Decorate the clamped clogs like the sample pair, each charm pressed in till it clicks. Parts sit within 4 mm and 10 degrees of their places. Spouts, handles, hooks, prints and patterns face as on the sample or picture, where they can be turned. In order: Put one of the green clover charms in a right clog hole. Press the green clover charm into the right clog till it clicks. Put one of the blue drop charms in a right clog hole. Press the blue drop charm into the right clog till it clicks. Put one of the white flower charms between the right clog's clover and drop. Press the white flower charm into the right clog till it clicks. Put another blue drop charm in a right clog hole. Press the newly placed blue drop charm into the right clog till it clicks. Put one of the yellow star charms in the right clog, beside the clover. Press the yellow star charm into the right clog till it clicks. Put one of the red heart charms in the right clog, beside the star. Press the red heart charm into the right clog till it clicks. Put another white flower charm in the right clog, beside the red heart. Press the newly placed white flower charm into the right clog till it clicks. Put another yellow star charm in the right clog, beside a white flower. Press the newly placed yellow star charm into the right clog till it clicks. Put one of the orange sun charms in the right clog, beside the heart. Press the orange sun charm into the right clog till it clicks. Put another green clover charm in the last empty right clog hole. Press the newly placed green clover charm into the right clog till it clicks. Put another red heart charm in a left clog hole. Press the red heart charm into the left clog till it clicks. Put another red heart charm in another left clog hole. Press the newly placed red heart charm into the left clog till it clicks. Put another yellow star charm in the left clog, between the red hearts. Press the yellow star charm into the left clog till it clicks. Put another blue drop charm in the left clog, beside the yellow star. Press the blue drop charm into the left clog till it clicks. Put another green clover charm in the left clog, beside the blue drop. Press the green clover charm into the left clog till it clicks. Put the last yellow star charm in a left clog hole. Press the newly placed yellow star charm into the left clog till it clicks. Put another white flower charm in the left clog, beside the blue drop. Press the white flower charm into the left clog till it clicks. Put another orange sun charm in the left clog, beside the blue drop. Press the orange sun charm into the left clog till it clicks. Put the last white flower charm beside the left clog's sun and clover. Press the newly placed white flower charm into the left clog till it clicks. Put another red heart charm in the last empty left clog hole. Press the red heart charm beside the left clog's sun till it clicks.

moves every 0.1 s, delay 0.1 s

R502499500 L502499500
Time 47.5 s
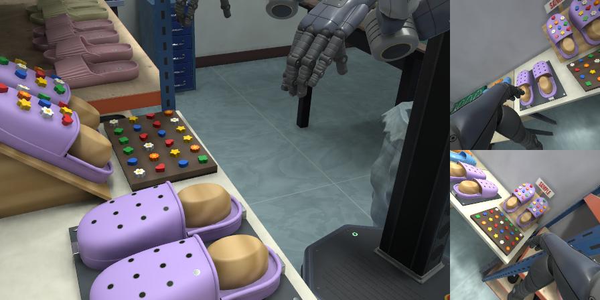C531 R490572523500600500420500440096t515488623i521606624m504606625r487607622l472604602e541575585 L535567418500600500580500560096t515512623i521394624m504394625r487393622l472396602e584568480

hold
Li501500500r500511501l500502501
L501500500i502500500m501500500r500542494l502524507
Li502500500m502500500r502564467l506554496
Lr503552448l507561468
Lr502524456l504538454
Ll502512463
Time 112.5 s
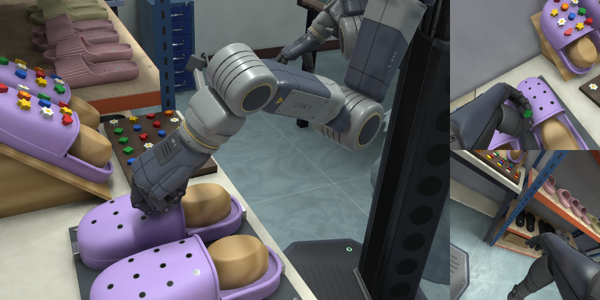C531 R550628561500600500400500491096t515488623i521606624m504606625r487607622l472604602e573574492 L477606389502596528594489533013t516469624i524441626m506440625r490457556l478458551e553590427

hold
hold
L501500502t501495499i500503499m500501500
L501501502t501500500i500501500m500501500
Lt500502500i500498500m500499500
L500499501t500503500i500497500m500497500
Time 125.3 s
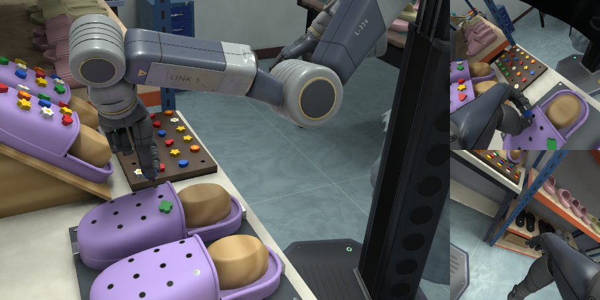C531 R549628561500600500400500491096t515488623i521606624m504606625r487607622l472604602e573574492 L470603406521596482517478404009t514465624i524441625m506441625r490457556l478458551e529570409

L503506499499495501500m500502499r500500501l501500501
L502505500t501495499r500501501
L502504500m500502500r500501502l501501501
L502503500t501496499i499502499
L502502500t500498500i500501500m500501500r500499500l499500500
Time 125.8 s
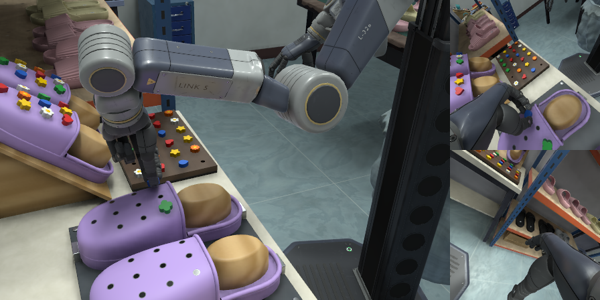C531 R549628561500600500400500491096t515488623i521606624m504606625r487607622l472604602e573574492 L471606405522596482523477405010t514466624i524441625m506441626r490458558l479459552e531573410

L501502501t500501500i500499500m500499500r500499499l500499499
L501500501t500502500i500498500m500497500
L501498501t500503500i500496500m500496500
Lt500503500
Li500497500r500501502l500501501
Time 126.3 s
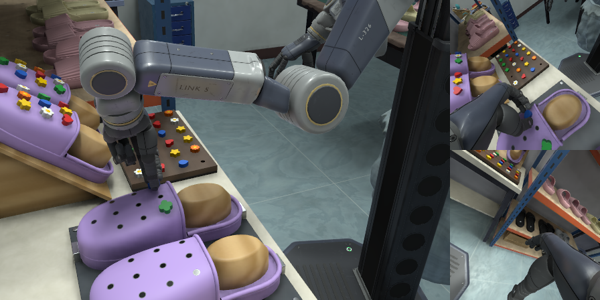C531 R550628561500600500400500491096t515488623i521606624m504606625r487607622l472604602e573574492 L471607405522596482523477405016t514469625i524438625m506438626r490457557l478458551e531573410

Lt501501500m500499500r500502503l501502505
Lr500501503l500501503
Lt501494500i500505500m500505500r500502507l501502507
L501500501r500501506
L501501500t500494500i500505500m500506500
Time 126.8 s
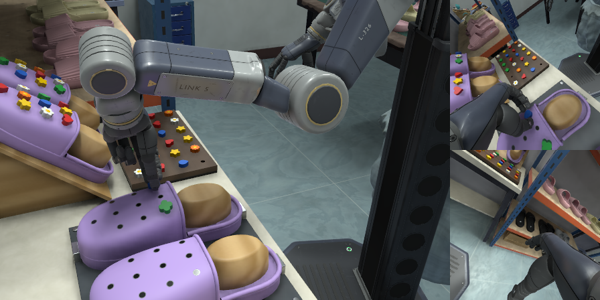C531 R549628561500600500400500491096t515488623i521606624m504606625r487607622l472604602e573574492 L471607405522596482523477405015t515468625i524438626m506439626r490460563l479461557e531573410

Lt500498499m500501499
Lt501494498i499502499m500503498l500500499
Lt501489496i499504498m500505497r500500497l500500497
L501500501500501500500l501500497
L501500501502508499500t501491498r500500497
L501500501503515497500t500493498i499503499m499503499r500500497l501499497
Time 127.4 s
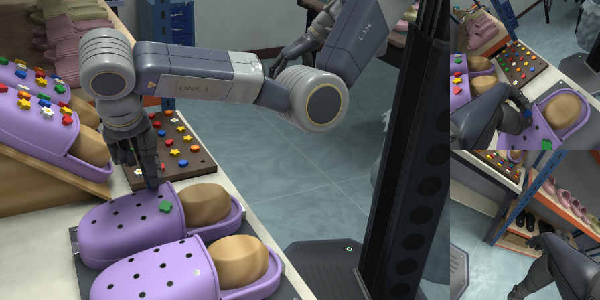C531 R550628561500600500400500491096t515488623i521606624m504606625r487607622l472604602e573574492 L471607405521596482521478405010t515465624i524441625m507441625r490460563l479461557e531573410

L501500501504518496500
L501499501504518497500r500500497
L501499501502511498500m500503499r500499497l500499498
Lt500495498i500502499m500502499r500500498
Lt500498500i500501500m500501500r500500501l500500501
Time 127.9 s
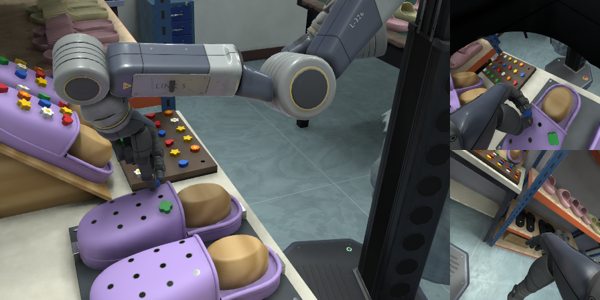C531 R549628561500600500400500491096t515488623i521606624m504606625r487607622l472604602e573574492 L471607405522596482494483402010t515466624i523441625m506441625r490459559l479460554e526567408

Lt500501500i500499500m500499500
Lt500502500i500498500m500498500
L501499501t500503500i500496500m500496500
Lt500503500
Li500498500r500500501
Lm500499500r500500502l500500502
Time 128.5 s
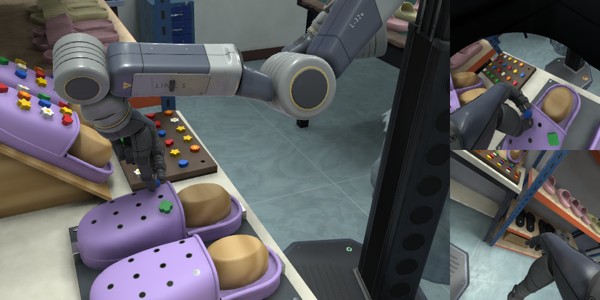C531 R549628561500600500400500491096t515488623i521606624m504606625r487607622l472604602e573574492 L471607405522596482495483402017t515469624i524437625m506437625r490459561l479460555e526567408

Lr500500503
L500498501501500501500i500499500r500500503l500500503
L499492503502499501500e500495492
L498487506504498500500t500504500i500496500m500496500r500500502e501493488
L499490512505497500500t500505500i500495500m500495500r500500502l500500501e500498495
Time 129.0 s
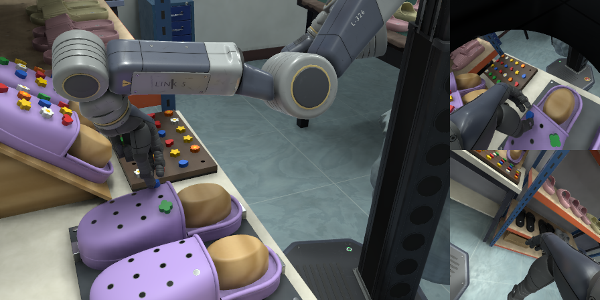C531 R549628561500600500400500491096t515488623i521606624m504606625r487607622l472604602e573574492 L470605406521596484496485401019t515470624i524436625m506436625r490460564l479460558e526566407

L500497517504497500500e501504504
L501505513
L503512504501499500500l500501501
L505517498
L506521496
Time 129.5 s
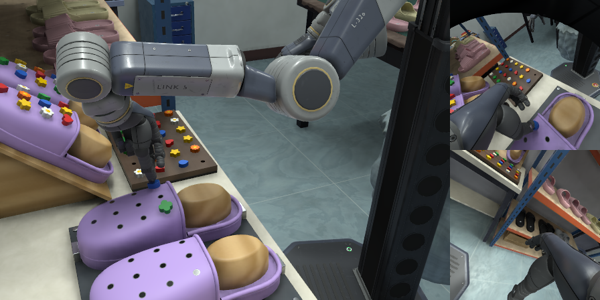C531 R550628561500600500400500491096t515488623i521606624m504606625r487607622l472604602e573574492 L470606411522597490499490401029t515475624i524431625m506431625r490460566l478461559e527567406

L507522497
Ll501500500
hold
hold
L503502501t499502502
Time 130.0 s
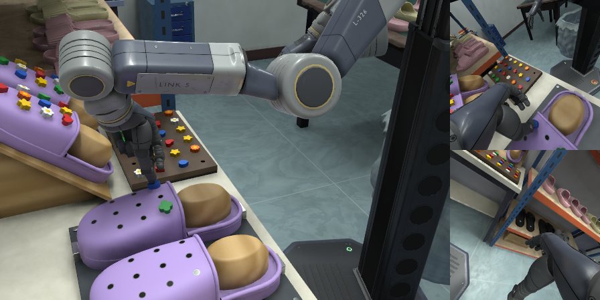C531 R550629561499600500400499491096t515488623i521606624m504606625r487607622l472604602e573574492 L470606411520597487499487401028t516474623i524431625m506431625r490460566l479461560e527567406

L499486505503499499500t499501502i500502500m500501500
L493477511503495502500t501500500m500503499
L490477520501491504500t501493499i500505500m500505499r500500497l500500498
L487488532500489505500t500499499i500500501m501500500r499500500l500499500
L484499542500488504500i500499500r500500501l500500501e500508514
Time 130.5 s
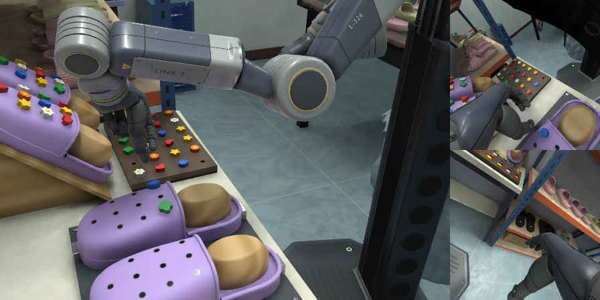C531 R550628561500600500400500491096t515488623i521606624m504606625r487607622l472604602e573575492 L465599419518598491511489401022t515472624i524435625m506435625r490460565l479461559e526568410

L482505545500488504500i500498500m500498501l500500501
L482506545499489504500t500501501
L482507545499489504500
L483507546500488504500
L483507545500488504500
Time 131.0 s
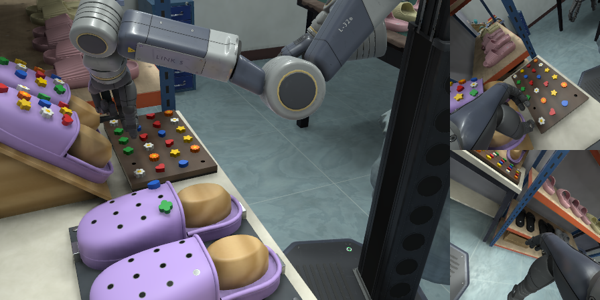C531 R549628561500600500400500491096t515488623i521606624m504606625r487607622l472604602e573575492 L456602442514599493531489405026t515474625i524433625m506433625r490460566l479461560e525571418

L483507545500488505500
L483507545501488505500
L482507545501489504500
L482508544501489504500
L483508544500488504500
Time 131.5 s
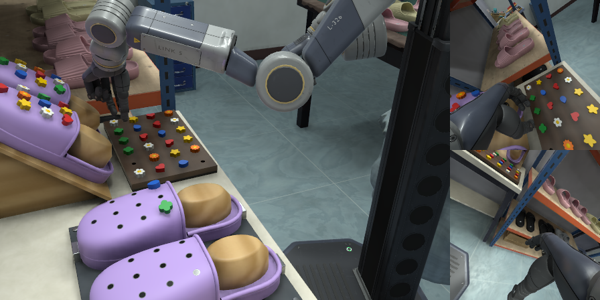C531 R549628561500600500400500491096t515488623i521606624m504606625r487607622l472604602e573575492 L445606467508600497552493415026t515474625i524433625m506433625r490460566l479461560e524573429

L483509544500488504500
L483511542501488504500
L487518534501488504500
L491523524501489504500
L496520512501492503500
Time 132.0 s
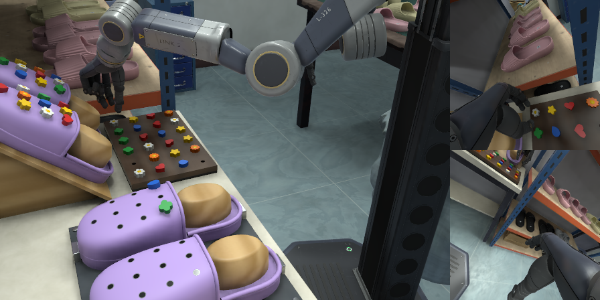C531 R549628561500600500400500491096t515488623i521606624m504606625r487607622l472604602e573575492 L436614489503600499570497428026t515474625i524433625m506433625r490460566l479461560e522572440

L500514503501495502500
L501507499
L501502498500499501500
hold
hold
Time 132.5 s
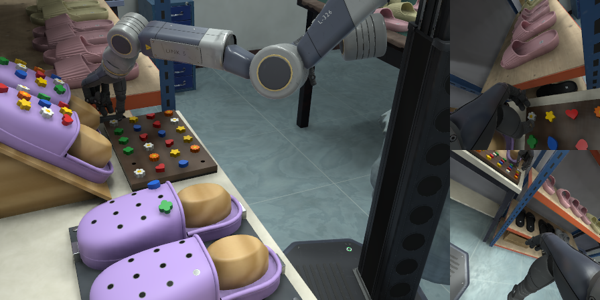C531 R549628561500600500400500491096t515488623i521606624m504606625r487607622l472604602e573575492 L435619490500600500575500434026t515474625i524433625m506433625r490460567l479461560e524574442

L501499500
hold
hold
L501499499
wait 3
L502506500
L502512500t500494500i500504500m500505500
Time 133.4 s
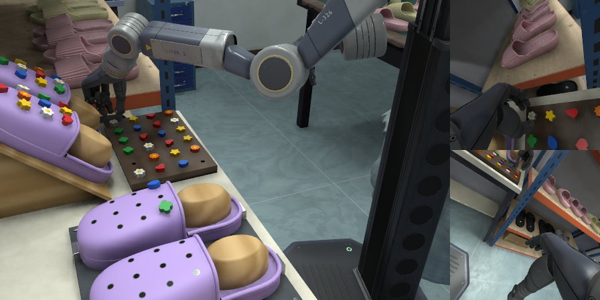C531 R549628561500600500400500491096t515488623i521606624m504606625r487607622l472604602e573575492 L435619490500600500575500433026t515474625i524433625m506433625r490460566l479461560e524574441

L501511500i500505500
L500505500t500494500i500505500m500506500
L501502500t500494500i500505500m500506500
Lt500499500i500505500m500506500
Lt500499499i500505500m500501499
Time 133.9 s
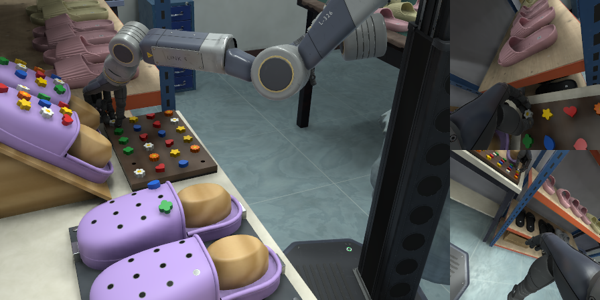C531 R550628561500600500400500491096t515488623i521606624m504606625r487607622l472604602e573575492 L435623490500600500575500433015t515469625i524439626m506439626r490460566l479461560e525575442

Lt500494498i500501499m500503498r500500499
Lt501488497i499502499m500504498r500500498l500500498
Lt501485496i499503498m500506498r500500497l501500497
L501500500r500500497
L501499500t501488497i499505499r500500497l501499497
